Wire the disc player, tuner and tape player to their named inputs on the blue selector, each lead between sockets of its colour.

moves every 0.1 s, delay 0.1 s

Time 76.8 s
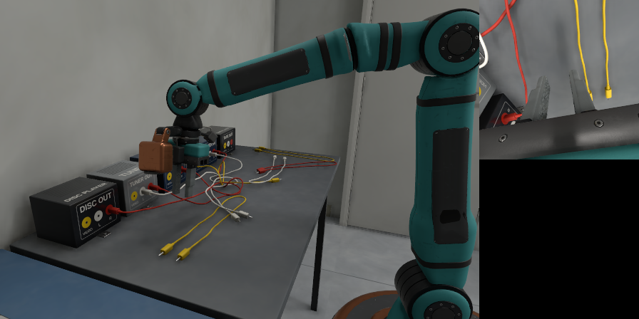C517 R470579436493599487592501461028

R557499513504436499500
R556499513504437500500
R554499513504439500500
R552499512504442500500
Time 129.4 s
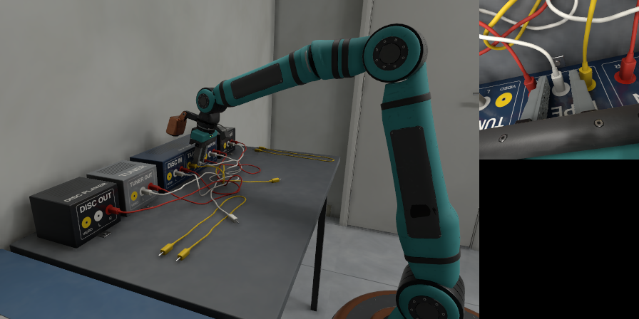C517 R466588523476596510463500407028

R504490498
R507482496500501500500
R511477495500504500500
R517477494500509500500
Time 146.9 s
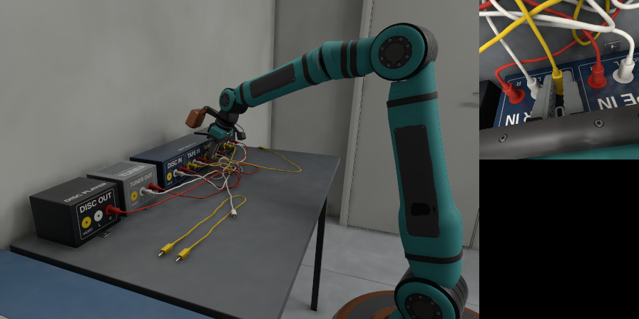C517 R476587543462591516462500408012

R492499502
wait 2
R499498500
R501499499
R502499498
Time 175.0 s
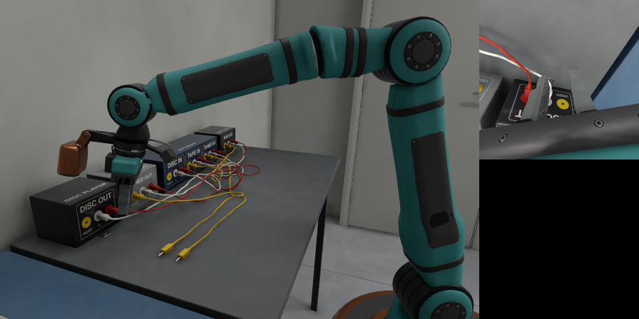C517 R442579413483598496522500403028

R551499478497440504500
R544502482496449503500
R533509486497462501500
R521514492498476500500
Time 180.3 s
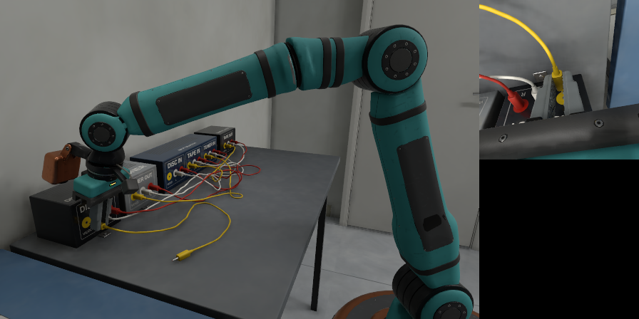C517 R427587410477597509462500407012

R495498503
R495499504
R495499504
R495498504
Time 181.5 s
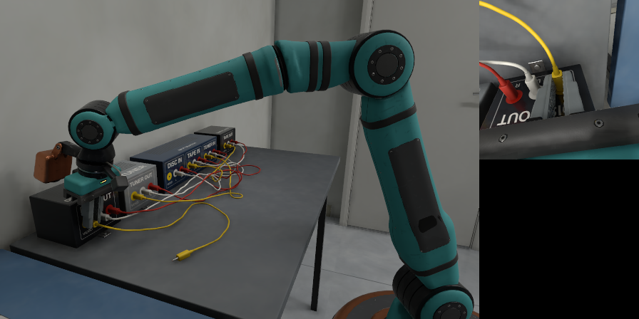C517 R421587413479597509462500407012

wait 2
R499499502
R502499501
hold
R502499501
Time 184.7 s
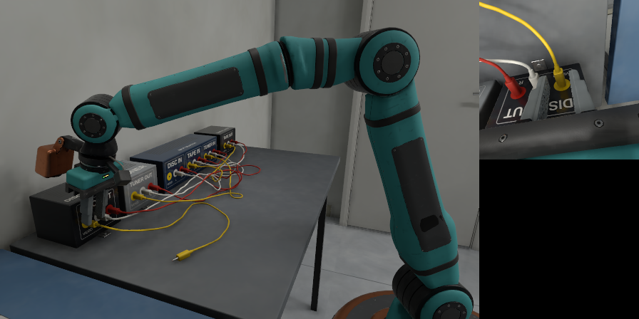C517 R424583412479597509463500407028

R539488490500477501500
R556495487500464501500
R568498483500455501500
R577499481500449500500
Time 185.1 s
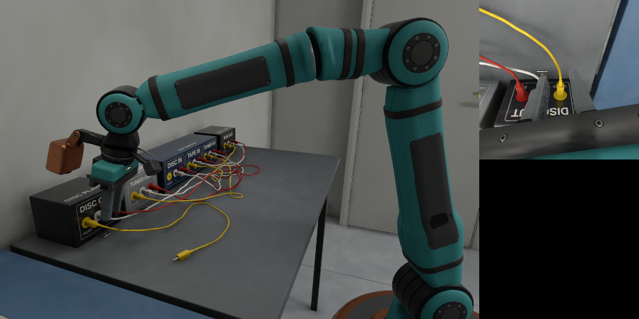C517 R437580408476597502492500400028

R580499480500447500500
R576499481500449500500
R569500483499454500500
R553506487499465500500
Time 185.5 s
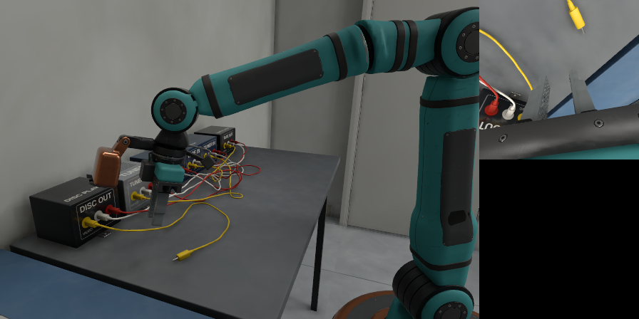C517 R463579401478597489549501413028

R536512492499477500500
R519515496499488499500
R508514498
R503509499
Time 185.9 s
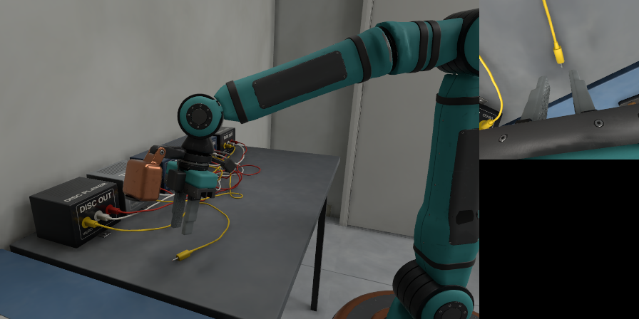C517 R474583398482597483571501429028

hold
R501500500500500500500
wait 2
R501501501
R501504501
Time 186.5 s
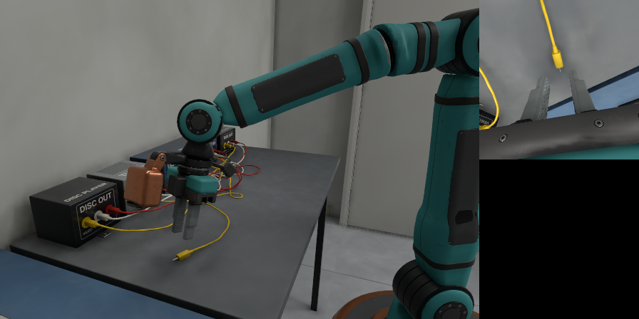C517 R474585398483597482571500430028

R501513501
R501520500
R501527500
R502528500
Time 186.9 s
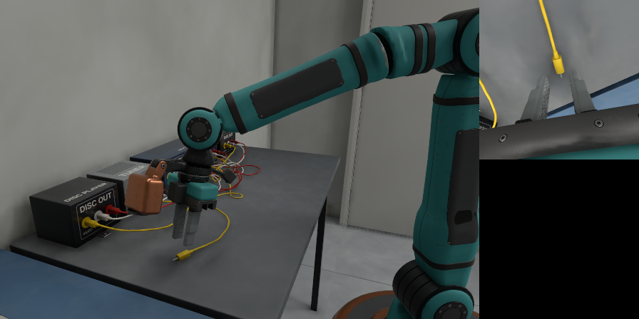C517 R474590398483597482571500430028

R501522501
R501513501
R501506501
hold
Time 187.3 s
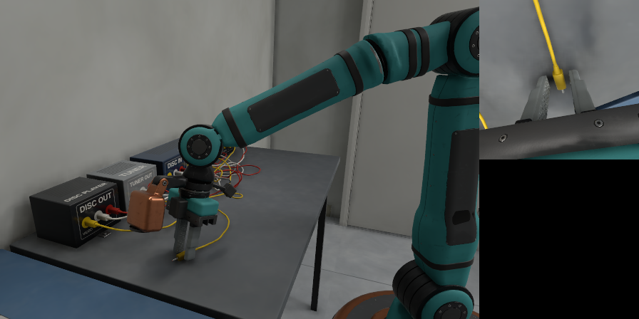C517 R474597398483597482571500430028

R501499500
R501498500500500501472
hold
hold
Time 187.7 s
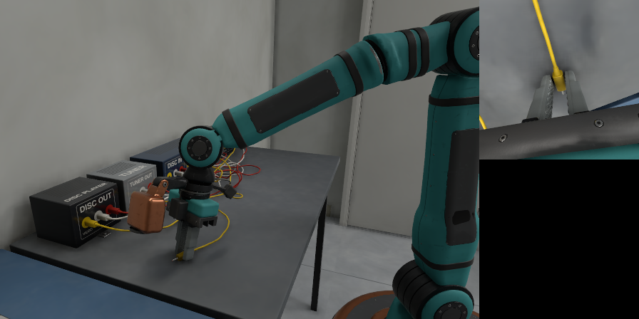C517 R474598398482597482571500430012

hold
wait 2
R501491500
R501481501
R500463505500502500500
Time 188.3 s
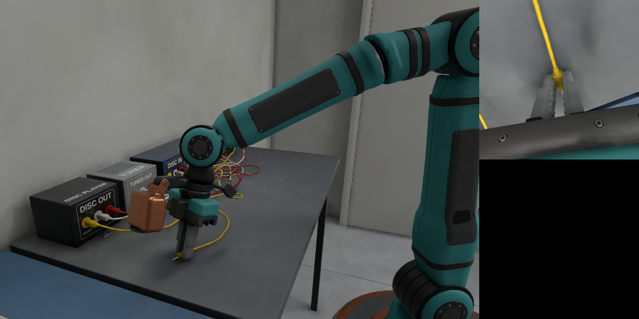C517 R474597398482597482571500430012

R499451513500505500500
R497455531500512500500
R494468550500520500500
R491483569500527500500
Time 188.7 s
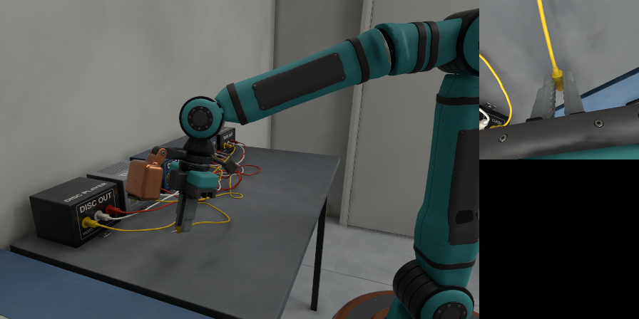C517 R474583404481597484565500424012

R490493582500532499500
R489498589501535499500
R489499591501536499500
R489499591501536500500
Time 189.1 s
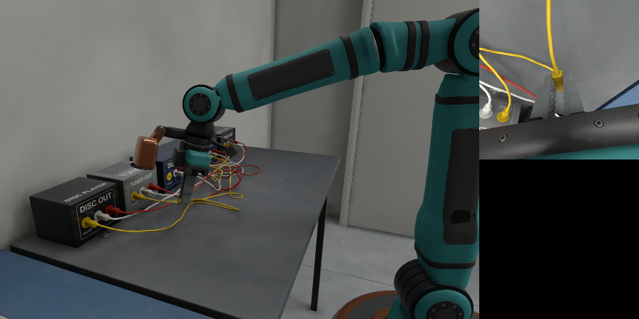C517 R470580431477597491534499406012

R489499591501536500500
R488499591502536500500
R488500589502536499500
R489500580501532499500
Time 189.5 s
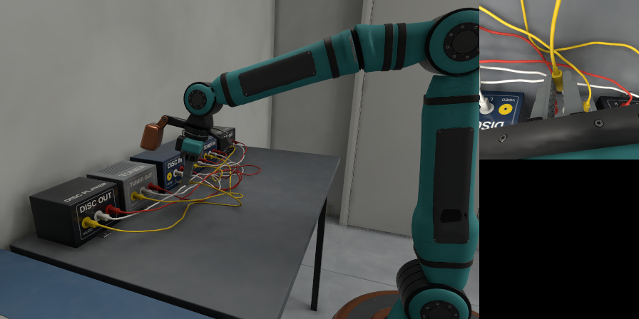C517 R466580461476597501493499400012

R490503567501526500500
R487509548501517500500
R483517531501510500500
R483519517
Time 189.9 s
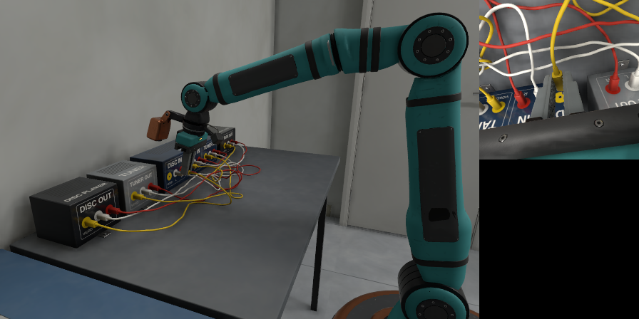C517 R462582483478597508465499406012

R486516508
R492509503
hold
hold
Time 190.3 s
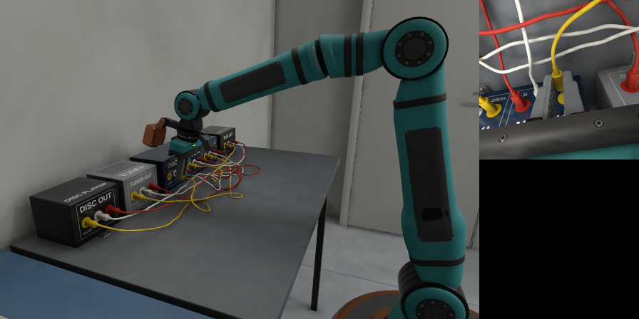C517 R458587486479597509462500407012

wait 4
R501499499
hold
hold
R500498499
R497498500
R495499500
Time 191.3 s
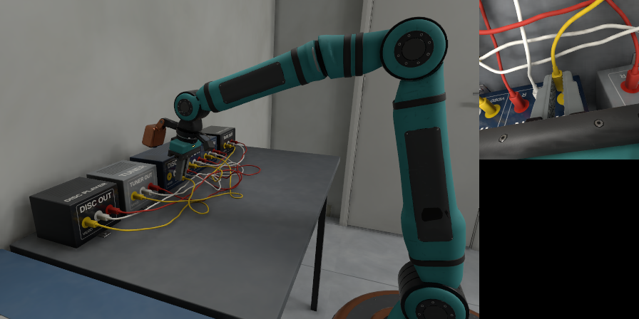C517 R457587486478597509462500407012

R494499501
R494499502
R494498502
R494499502
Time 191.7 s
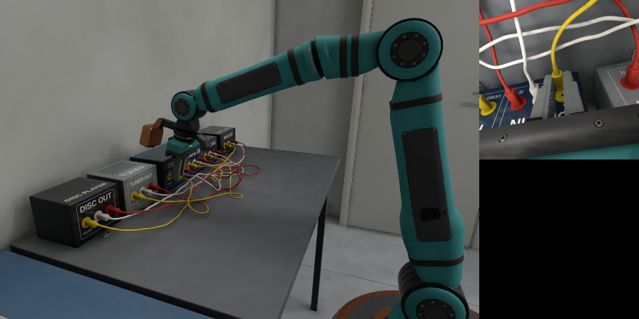C517 R455587486478597509462500407012

R494499502
R494499502
R493498502
R493498502
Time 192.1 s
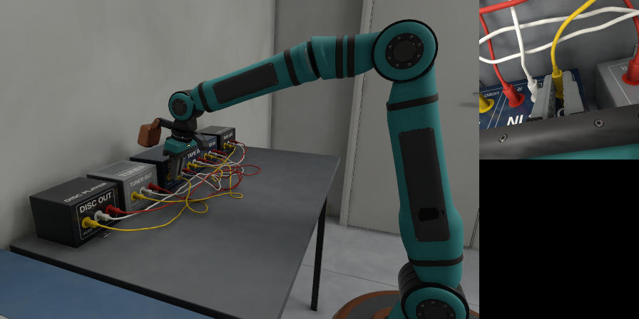C517 R453587487479597509462500407012

R492498502
R492499502
R493499502
hold
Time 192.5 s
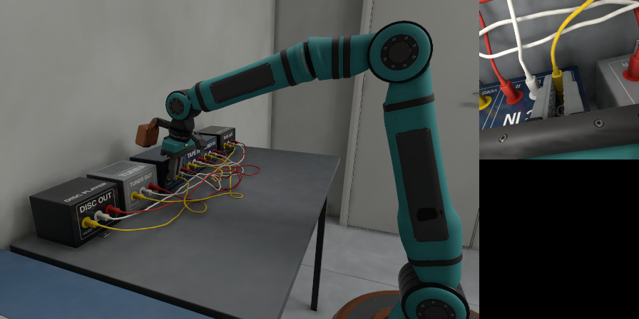C517 R452587488480598508462500407012

hold
R499499500
R502499499
R502499498
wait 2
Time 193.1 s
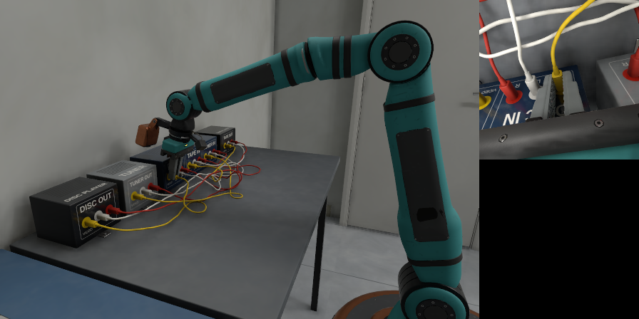C517 R452587488479597509462500407012

R502498498500500500516
hold
hold
hold
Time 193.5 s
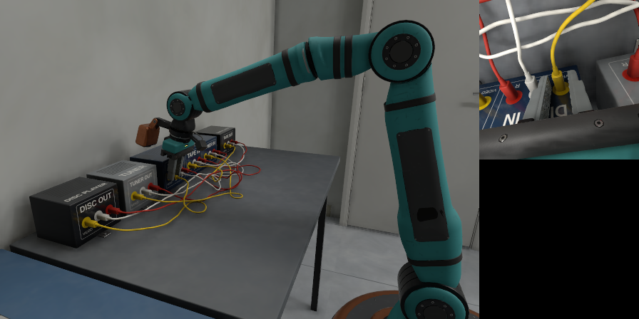C517 R452587488478597509462500407028

hold
R501495500
R502489500
R507473497
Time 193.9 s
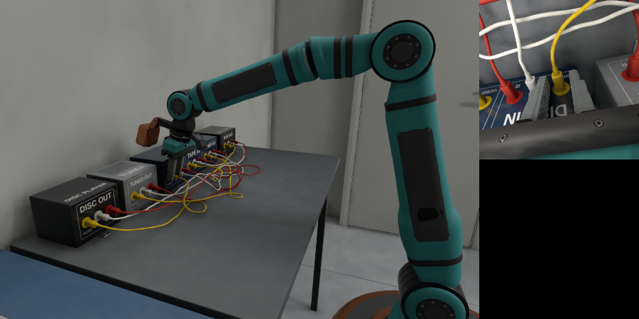C517 R452587488478597509462500407028

R515457494500500500532
R530440487
R544433482
R552440479
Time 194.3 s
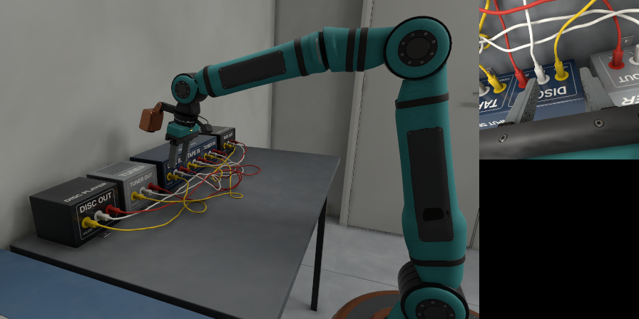C517 R458573485478597509462500407060

R551453479
R539472484
R525486490
R512496495
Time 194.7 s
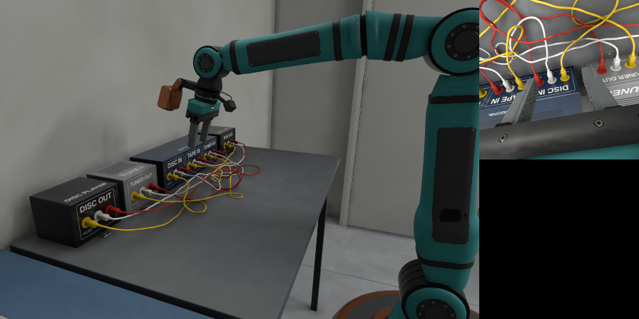C517 R474558479478597509462500407060

hold
R502498499
hold
hold
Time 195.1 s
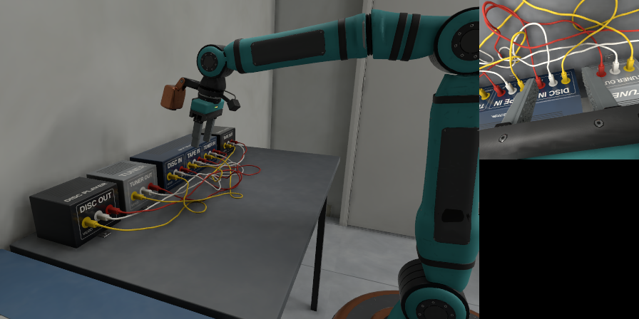C517 R475557478478597509462500407060

hold
hold
hold
hold
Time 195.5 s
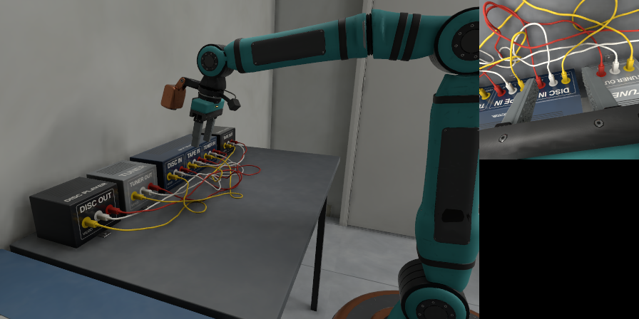C517 R475557478478597509462500407060

hold
hold
hold
hold
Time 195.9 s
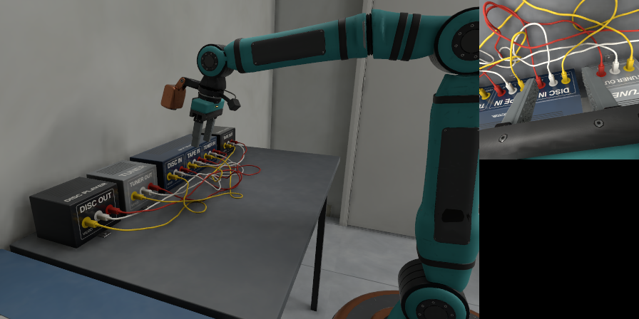C517 R475557478478597509462500407060

done
